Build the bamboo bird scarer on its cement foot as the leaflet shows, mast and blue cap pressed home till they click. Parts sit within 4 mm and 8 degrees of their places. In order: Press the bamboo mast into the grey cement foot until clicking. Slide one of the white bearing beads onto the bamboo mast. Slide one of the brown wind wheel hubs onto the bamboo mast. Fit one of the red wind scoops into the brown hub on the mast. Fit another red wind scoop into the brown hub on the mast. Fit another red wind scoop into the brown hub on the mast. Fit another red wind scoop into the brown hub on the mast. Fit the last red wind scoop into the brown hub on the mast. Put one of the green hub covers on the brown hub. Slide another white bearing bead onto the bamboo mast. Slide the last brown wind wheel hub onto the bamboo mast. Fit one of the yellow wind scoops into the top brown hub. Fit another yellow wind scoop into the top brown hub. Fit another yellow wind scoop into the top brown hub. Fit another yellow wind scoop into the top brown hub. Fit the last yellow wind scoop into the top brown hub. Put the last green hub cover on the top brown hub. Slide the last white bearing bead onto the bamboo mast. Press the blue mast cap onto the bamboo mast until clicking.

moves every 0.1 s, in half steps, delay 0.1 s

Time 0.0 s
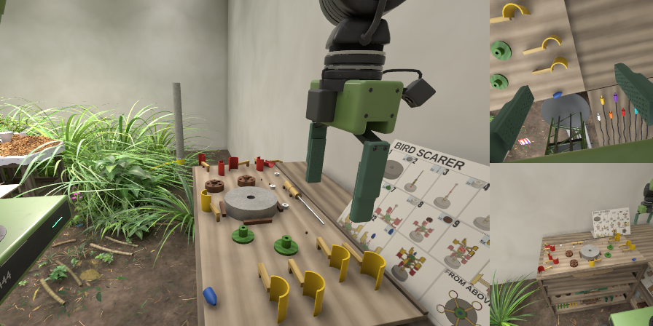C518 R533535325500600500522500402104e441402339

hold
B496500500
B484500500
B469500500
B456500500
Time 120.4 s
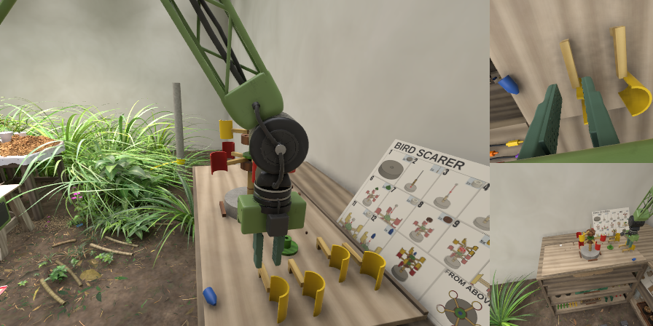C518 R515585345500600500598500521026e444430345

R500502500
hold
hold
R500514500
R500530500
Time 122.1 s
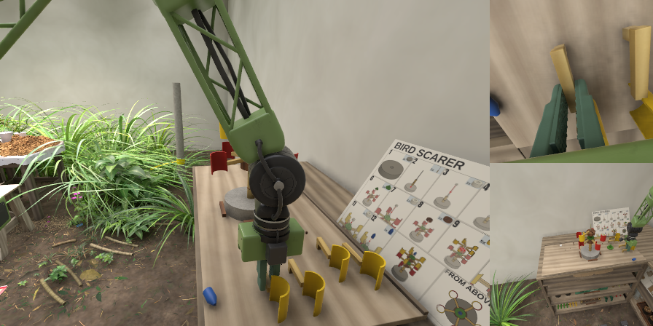C518 R515597345500600500598500521011e451437345

hold
hold
hold
R498478501
R496456505
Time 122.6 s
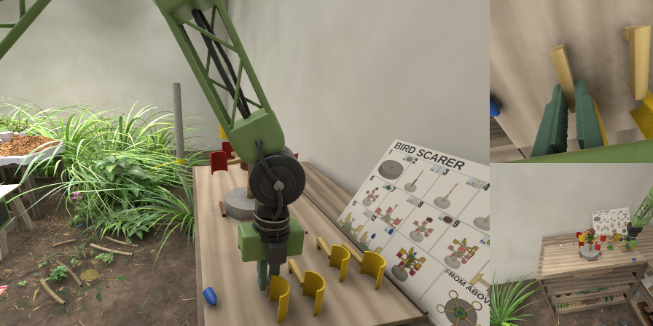C518 R515597345500600500598500521011e450436345

R483430522500504500500
R467418542500508500500
R450414562500510500500
R442422571501512502500
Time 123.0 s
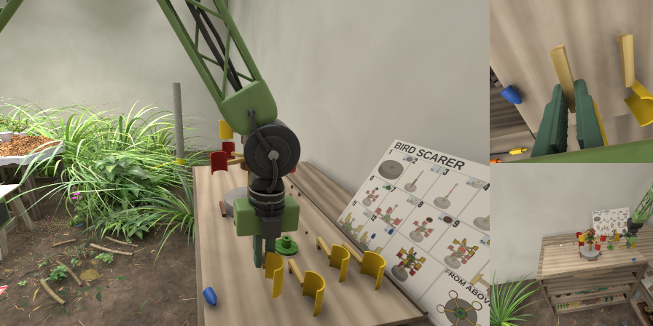C518 R510581352501600500598499518011e438424350

R439430577501514502500
R439430582500516500500
R447430587500522500500
R456432591501530502500
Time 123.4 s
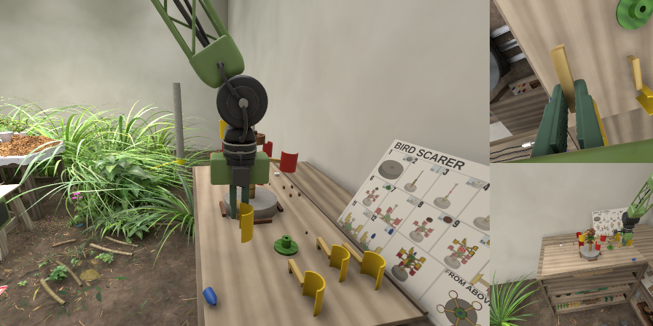C518 R497566369501600500600499506011e422412360

R467432594501540502500
R478430596501548502500
R489430599501556502500
R500432599500562500500
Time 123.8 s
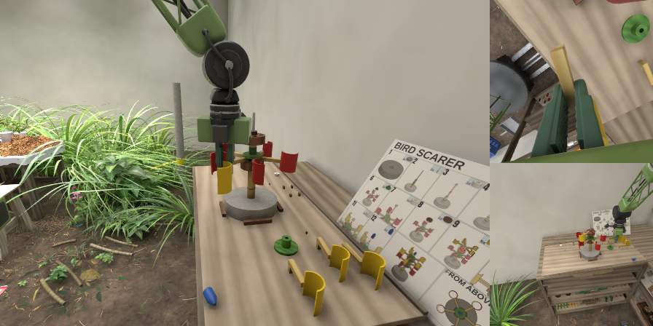C518 R491551389500600500597500475011e410406369

R507438600500566500500
R513442597502568499500
R514448591502566499500
R512454583500562500500
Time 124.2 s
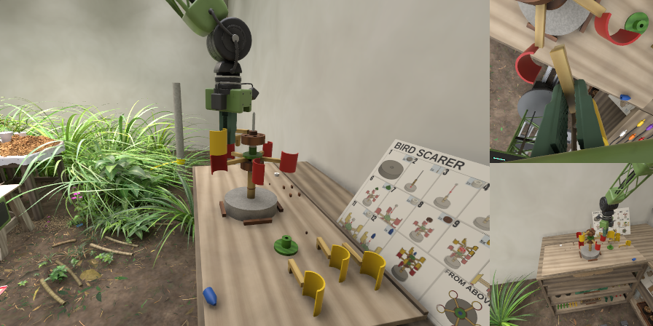C518 R493537410500600500573500432011e406405378

R510478564501546502500
R506502538503528501500
R505508516502514499500
R501504506
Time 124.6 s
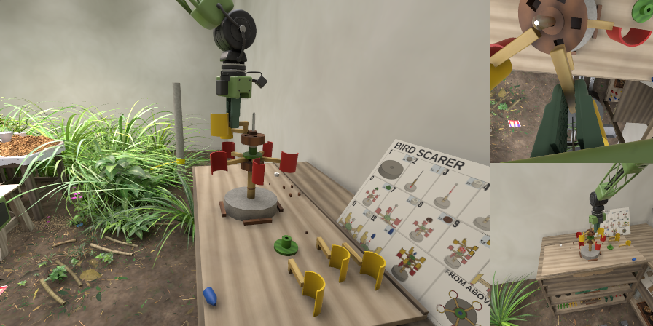C518 R494534421500600500550500414011e407406382

hold
hold
R499510498
R499518498
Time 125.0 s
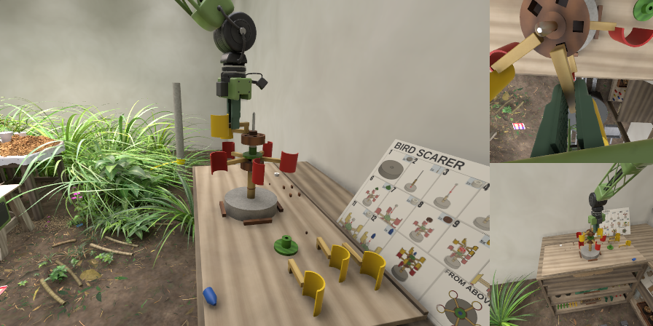C518 R494534422500600500550500413011e407407383

R500524500
R500522500
R502522499
R500518500
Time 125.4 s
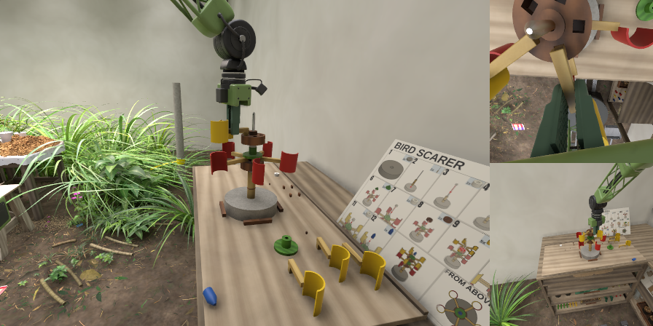C518 R494538422500600500550500413011e409408383

R500512500
hold
hold
hold
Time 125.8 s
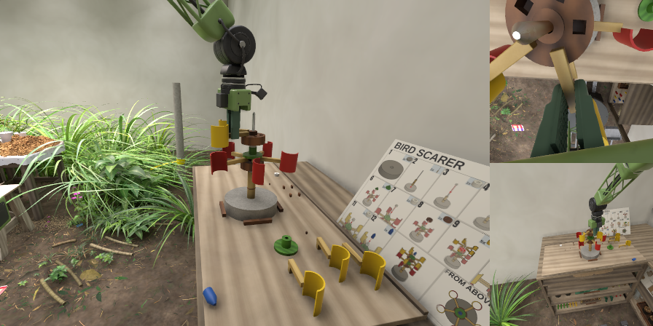C518 R494541422500600500550500413011e410408384

R500500500500498500515
hold
hold
hold
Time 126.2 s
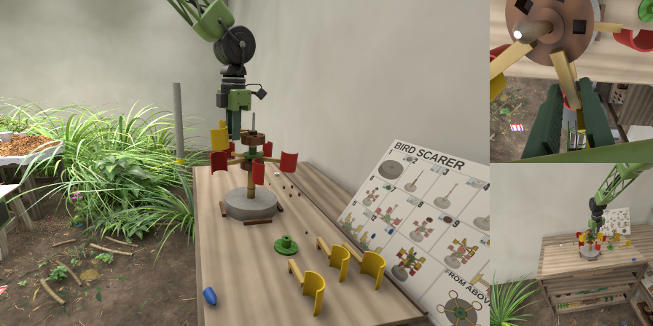C518 R494541422500600500550500414026e410408384

R500496500
R500476500
R501452497500504500500
R509424481500516500500
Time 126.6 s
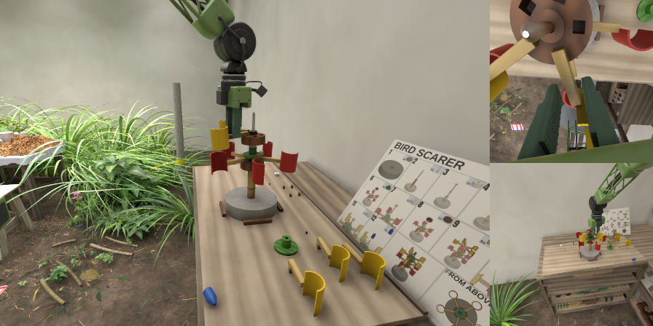C518 R494536421500600500550500413026e408407383

R522412459500532500500
R537446428500552500500
R550494404500570500500
R558532392500578500500
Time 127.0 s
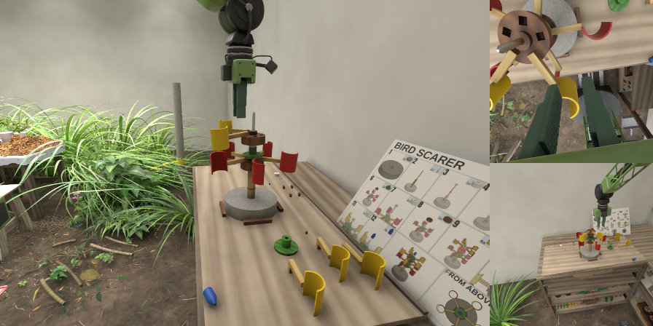C518 R502525407500600500515500401026e407405374

R554550394500578500500
R550566399500576500500
R552576403500572500500
R548580407498568501500
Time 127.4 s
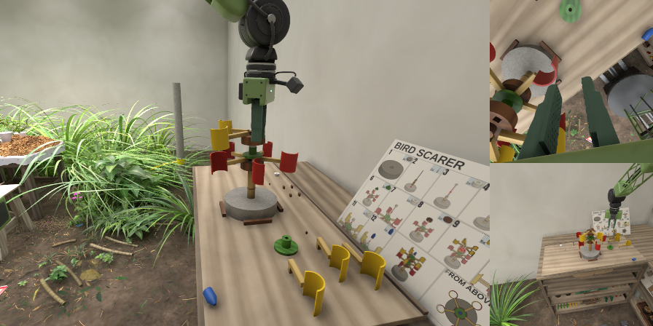C518 R513538386500600501460500408026e419411365

R545586411497566499500
R543592415499562498500
R540594418500560500500
R541598423500558500500
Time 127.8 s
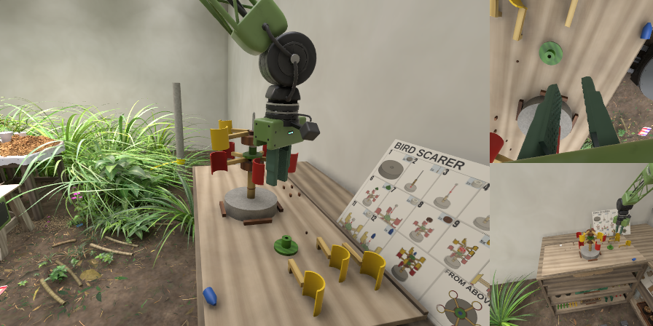C518 R522557367499600500422500437026e434421357

R540600426499556498500
R535596429499552498500
R531590438499546498500
R521572457500532500500
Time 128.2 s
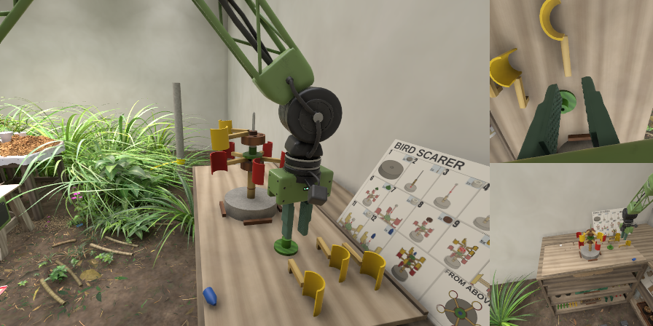C518 R530578352500600500404500471026e448433349

R512552477500516500500
R504526491499506498500
R501508497499502498500
hold
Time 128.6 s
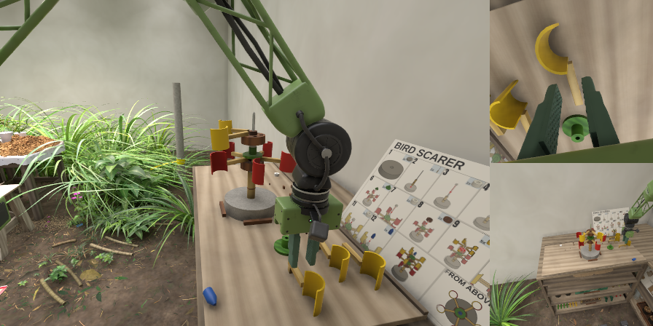C518 R532585349500600500402500479026e452438347

hold
R500516500
R500530500
R500542500
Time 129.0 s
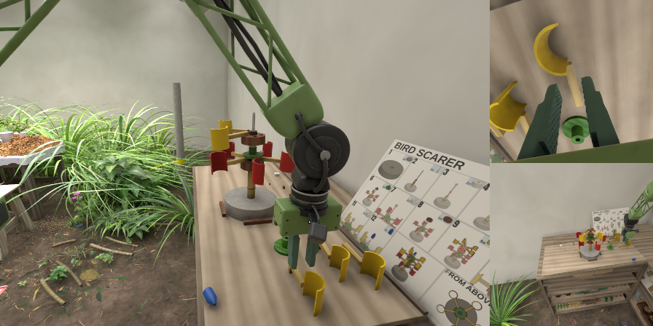C518 R532588349500600500402500479026e454440347

R500542500
R500540500
R500530500
R500514500
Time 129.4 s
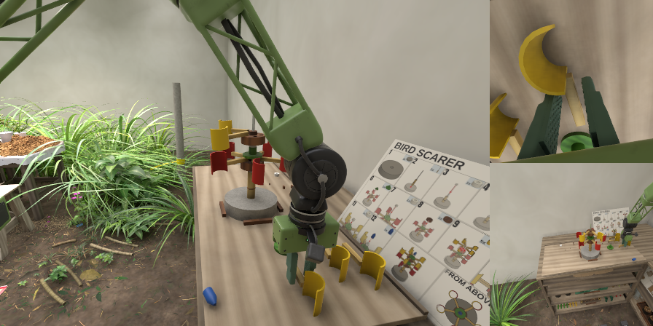C518 R532596349500600500402500479026e457444347

hold
hold
R500500500500500500474
hold
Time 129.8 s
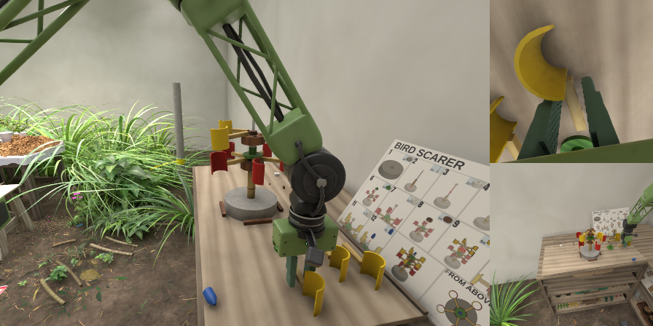C518 R532597349500600500402500479025e458445347

hold
hold
hold
hold
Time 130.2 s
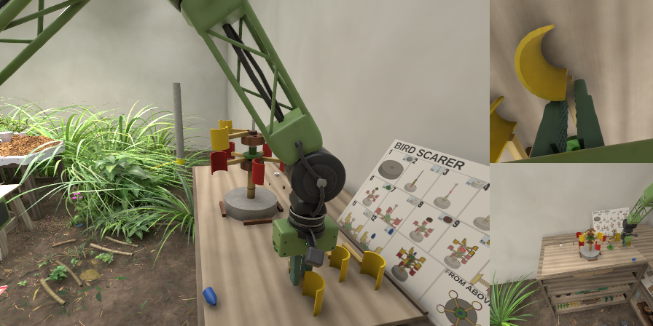C518 R532597349500600500402500479011e458445347

hold
hold
R500478500
R499450503
R497414511
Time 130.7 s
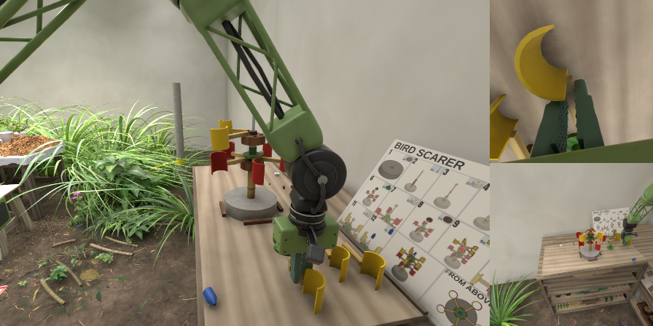C518 R531592349500600500402500479011e455442347

R494394522
R489384537
R484386551
R481392567
